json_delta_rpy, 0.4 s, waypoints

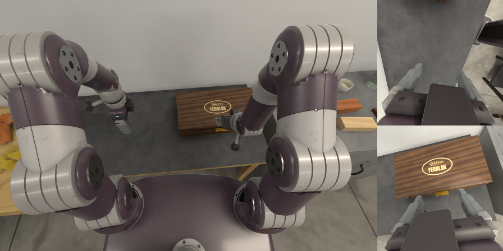R 402 -167 195, 58 6 -81, 9 -100 -1, 90. L 383 244 224, 1 0 -100, -99 -11 -1, 90. Base. Head 0 60. Camera 8 0 837, 50 0 -87, 0 -100 0

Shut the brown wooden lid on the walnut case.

{"right": {"position": {"x": 0.7, "y": -0.7, "z": 6.4}, "rotation": {"roll": -0.1, "pitch": 0.5, "yaw": 0.0}}, "left": {"position": {"x": 0.3, "y": -0.9, "z": 0.3}, "rotation": {"roll": 0.3, "pitch": -0.1, "yaw": 0.0}}, "base": {"forward": 0.0, "left": 0.4, "turn_left": 0.0}}
